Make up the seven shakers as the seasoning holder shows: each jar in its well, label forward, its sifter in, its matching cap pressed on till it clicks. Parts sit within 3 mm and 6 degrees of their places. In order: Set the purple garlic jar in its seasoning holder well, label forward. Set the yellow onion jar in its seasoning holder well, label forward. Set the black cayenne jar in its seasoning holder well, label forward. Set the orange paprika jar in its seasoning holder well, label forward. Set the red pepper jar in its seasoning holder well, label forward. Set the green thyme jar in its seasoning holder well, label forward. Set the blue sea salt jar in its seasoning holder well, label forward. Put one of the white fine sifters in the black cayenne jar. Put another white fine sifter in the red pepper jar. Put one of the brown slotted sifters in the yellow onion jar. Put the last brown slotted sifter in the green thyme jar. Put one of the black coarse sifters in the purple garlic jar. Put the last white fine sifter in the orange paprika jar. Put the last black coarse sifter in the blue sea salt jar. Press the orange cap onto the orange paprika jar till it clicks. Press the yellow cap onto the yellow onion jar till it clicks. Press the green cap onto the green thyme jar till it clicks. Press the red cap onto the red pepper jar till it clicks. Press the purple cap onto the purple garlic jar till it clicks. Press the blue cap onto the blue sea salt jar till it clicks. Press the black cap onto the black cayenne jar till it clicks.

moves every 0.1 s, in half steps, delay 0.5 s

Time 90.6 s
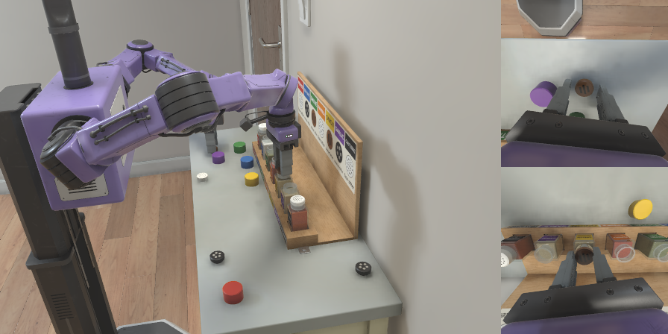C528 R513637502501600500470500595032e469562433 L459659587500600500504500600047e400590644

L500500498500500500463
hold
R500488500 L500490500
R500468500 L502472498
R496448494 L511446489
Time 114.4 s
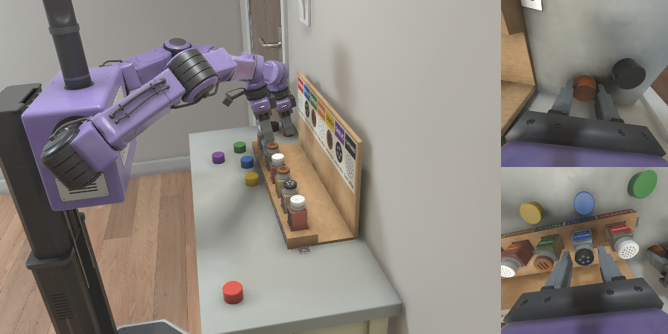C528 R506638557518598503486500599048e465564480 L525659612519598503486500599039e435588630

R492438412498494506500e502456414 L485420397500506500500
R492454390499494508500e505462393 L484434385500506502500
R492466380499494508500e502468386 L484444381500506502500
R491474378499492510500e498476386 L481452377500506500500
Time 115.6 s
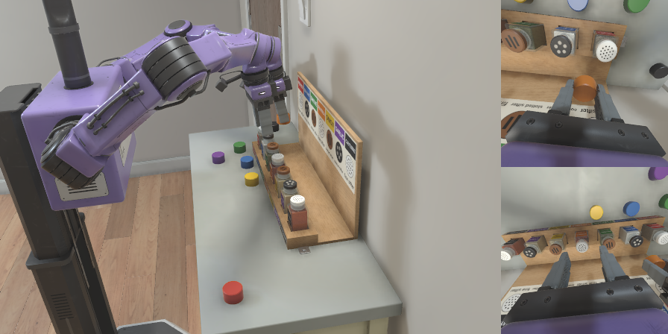C528 R503616518510599503478499598054e464550443 L518629567519598501495500600039e441573620

R492522390497494508500e466532420 L481500379498508500500
R492528416496494506500e476530442 L485510405
R494528444 L490518437500504500500
R496520474 L496516470
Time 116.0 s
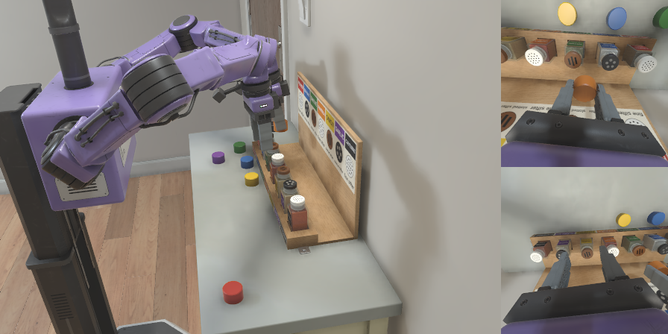C528 R501616496505600502474499596054e459552423 L515625543519598501499499600039e448567608

R499510492498500502500
hold
hold
hold
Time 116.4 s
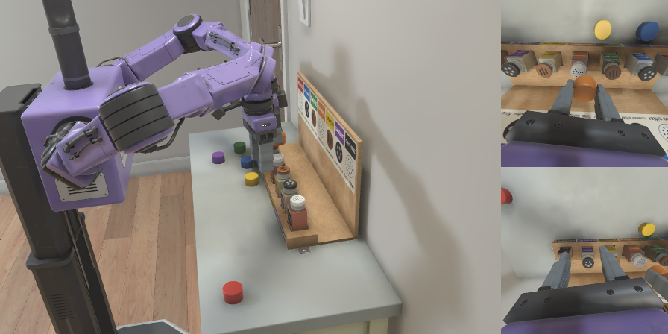C528 R499620477501600501470499595054e453558408 L511625523519598500503500600039e454565594

L498512498
L498526498
L498532500e506518504
L500530500
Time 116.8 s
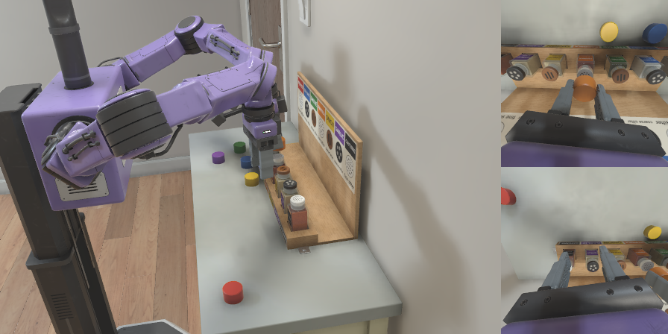C528 R499622475500600500470500595054e452559406 L511627521519598499504500600039e455566591

L500528500
L500530500
L500530500
L500528500
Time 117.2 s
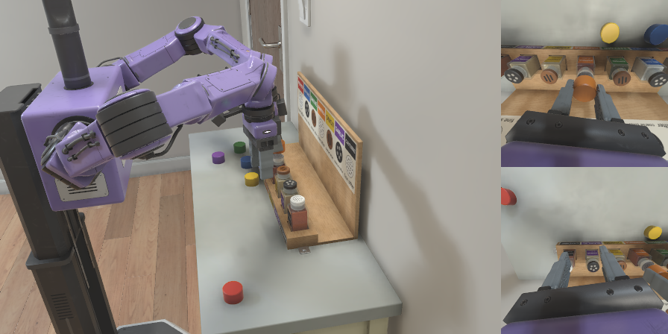C528 R499622475500600500470500595054e453559406 L511630520519598500504500600039e455566591

L500528500
L500528500
L500530500e506520502
L502536500
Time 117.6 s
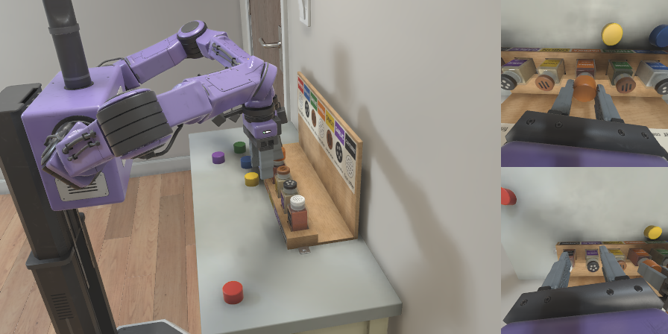C528 R499622475500600500470500595054e453559406 L511635520519598500504500600039e456569591

L502540502
L502540502
hold
hold
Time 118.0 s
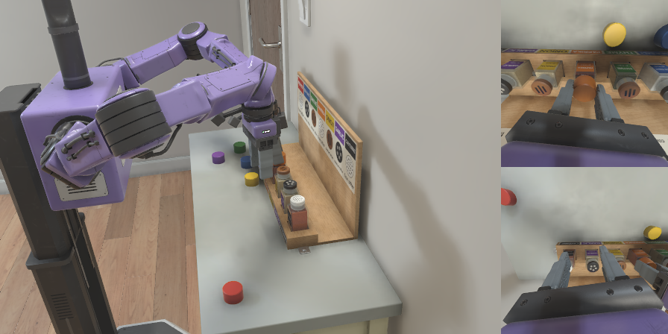C528 R499621475500600500470500595054e453559406 L511638520520598499504500600039e457570591

L502526502
L500512502
L498500502
L498490500
